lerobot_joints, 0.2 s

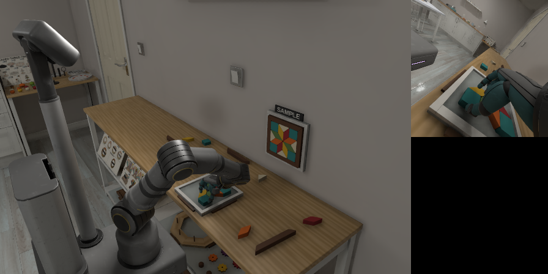R joints 63 35 58 115 22 65 -105, 365 64 42, -21 23 -95, 0 97 23, 28, tips 13 11 104, 12 67 105, 5 37 61. Torso joints 439. Base. Camera -151 -742 764, 49 75 -44, 82 -57 -5
{"j1.pos": 62.6, "j2.pos": 34.6, "j3.pos": 57.7, "j4.pos": 115.0, "j5.pos": 22.0, "j6.pos": 65.0, "j7.pos": -105.2, "grip.pos": 35, "thumb_x.pos": 12.7, "thumb_y.pos": 11.0, "thumb_z.pos": 104.2, "index_x.pos": 12.2, "index_y.pos": 67.4, "index_z.pos": 105.3, "middle_x.pos": 5.2, "middle_y.pos": 36.7, "middle_z.pos": 60.8, "t1.pos": 439.5, "forward.pos": 0.0, "left.pos": 0.0, "turn_left.pos": 0.0}

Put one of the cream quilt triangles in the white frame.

{"j1.pos": 63.9, "j2.pos": 32.0, "j3.pos": 59.6, "j4.pos": 114.7, "j5.pos": 23.8, "j6.pos": 66.4, "j7.pos": -104.0, "grip.pos": 35, "thumb_x.pos": 12.6, "thumb_y.pos": 11.3, "thumb_z.pos": 104.2, "index_x.pos": 12.2, "index_y.pos": 67.3, "index_z.pos": 105.4, "middle_x.pos": 5.2, "middle_y.pos": 36.8, "middle_z.pos": 61.9, "t1.pos": 439.5, "forward.pos": 0.0, "left.pos": 0.0, "turn_left.pos": 0.0}
